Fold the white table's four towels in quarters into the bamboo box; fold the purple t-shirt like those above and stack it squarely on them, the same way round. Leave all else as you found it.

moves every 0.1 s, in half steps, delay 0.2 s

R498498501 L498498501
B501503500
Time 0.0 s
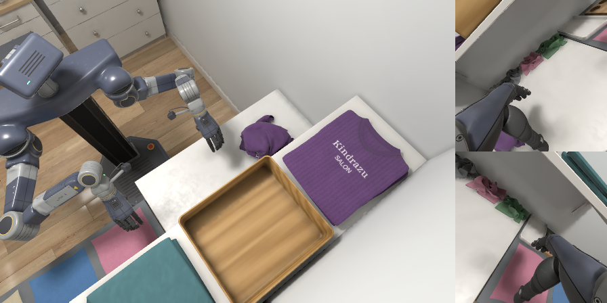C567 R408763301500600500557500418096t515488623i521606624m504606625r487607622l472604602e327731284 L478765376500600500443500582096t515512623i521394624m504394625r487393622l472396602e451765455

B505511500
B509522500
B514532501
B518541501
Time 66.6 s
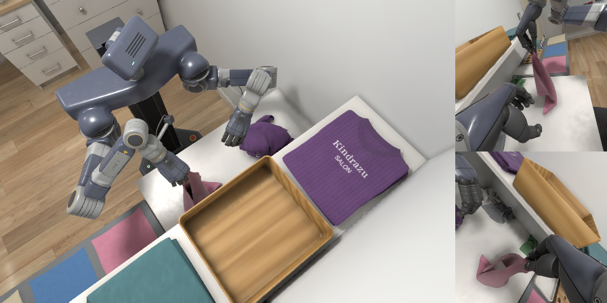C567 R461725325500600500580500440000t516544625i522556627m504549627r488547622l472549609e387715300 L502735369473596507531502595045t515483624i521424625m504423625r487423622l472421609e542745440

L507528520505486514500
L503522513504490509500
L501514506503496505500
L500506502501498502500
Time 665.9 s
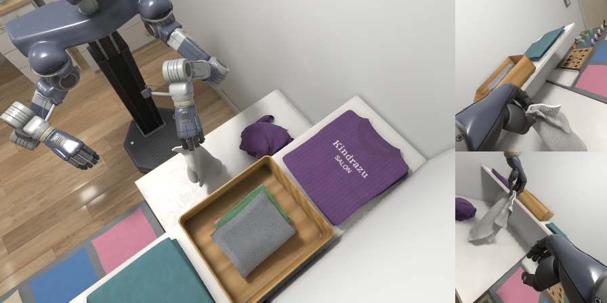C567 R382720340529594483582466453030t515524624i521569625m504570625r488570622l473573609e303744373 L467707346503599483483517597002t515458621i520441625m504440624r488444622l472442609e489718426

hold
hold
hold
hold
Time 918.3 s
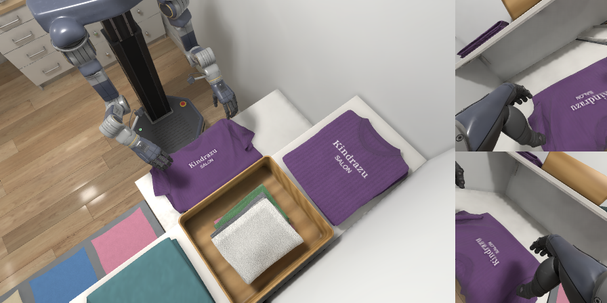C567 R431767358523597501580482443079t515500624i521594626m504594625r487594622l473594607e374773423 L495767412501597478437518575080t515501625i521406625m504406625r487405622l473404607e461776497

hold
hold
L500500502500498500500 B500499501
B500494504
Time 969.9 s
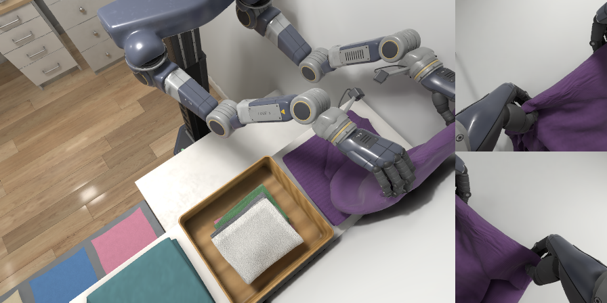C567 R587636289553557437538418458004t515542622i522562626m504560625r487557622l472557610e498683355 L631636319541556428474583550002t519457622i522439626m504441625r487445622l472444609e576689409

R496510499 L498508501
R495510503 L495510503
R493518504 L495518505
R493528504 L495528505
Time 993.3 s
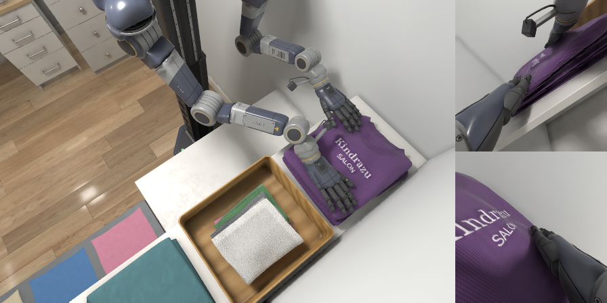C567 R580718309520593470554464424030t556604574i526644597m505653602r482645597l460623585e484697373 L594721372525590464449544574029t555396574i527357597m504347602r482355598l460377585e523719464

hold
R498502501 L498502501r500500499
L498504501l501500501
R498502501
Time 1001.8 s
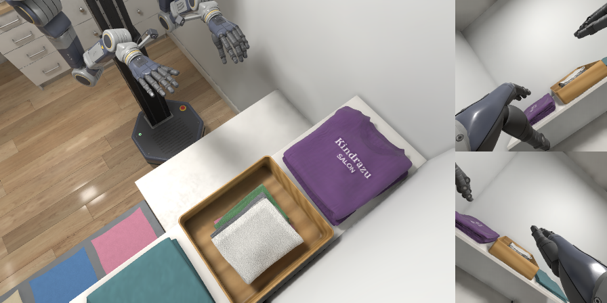C567 R456679375548567444543426449030t556604574i526644597m505653602r482645597l460623585e365719430 L504679408536568436467574559096t518511623i521394624m504393626r488393621l471393601e442719498

Rt520450532i496476520m500479517r502488512l502497505
Rt496422545i496468523m499464520r504480516l505494508
Rt451410537i497477514m499463515r504473518l509488512
Rt446433519i499487506m500475507r503479512l509488511
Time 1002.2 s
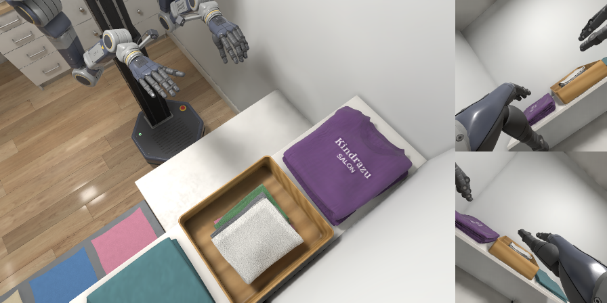C567 R456679375548567444543426449053t576558605i523619618m504632619r484633608l462620589e365719430 L504679408536568436467574559096t515512623i521394624m504393626r488393621l472395602e442719498

Rt458461502i499495502r502483507
Rt482484497r501490503l503494504
Rt491494498l501496503
Rt496498499l501497502
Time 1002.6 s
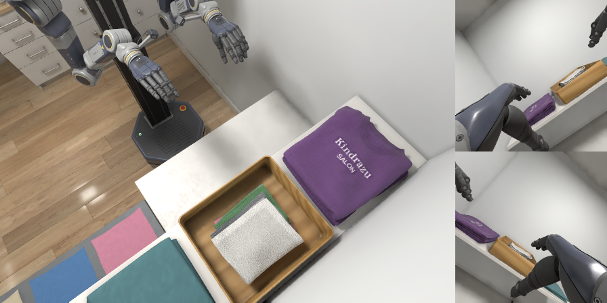C567 R456679375548567444543426449096t521492624i521605624m504607626r487610621l470608600e365719430 L504679408536568436467574559096t515512623i521394624m504393626r488393621l472395602e442719498

hold
hold
hold
hold
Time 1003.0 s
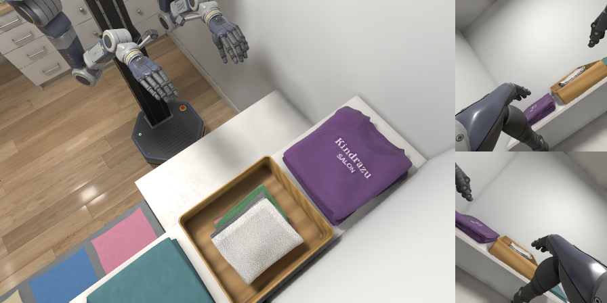C567 R456679375548567444543426449096t515488623i521605624m504607626r488607621l472604602e365719430 L504679408536568436467574559096t515512623i521394624m504393626r488393621l472395602e442719498

hold
hold
hold
hold
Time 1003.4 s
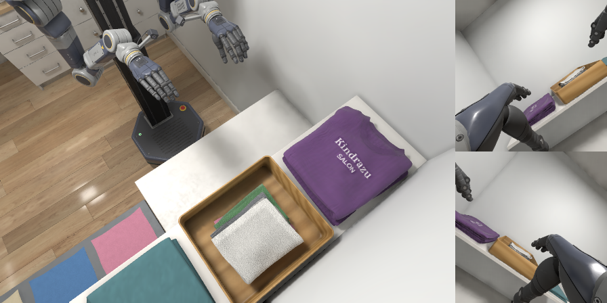C567 R456679375548567444543426449096t515488623i521605624m504607626r488607621l472604602e365719430 L504679408536568436467574559096t515512623i521394624m504393626r488393621l472395602e442719498

hold
hold
hold
hold
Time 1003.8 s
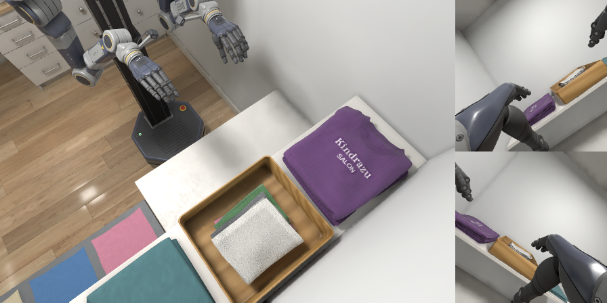C567 R456679375548567444543426449096t515488623i521605624m504607626r488607621l472604602e365719430 L504679408536568436467574559096t515512623i521394624m504393626r488393621l472395602e442719498

done
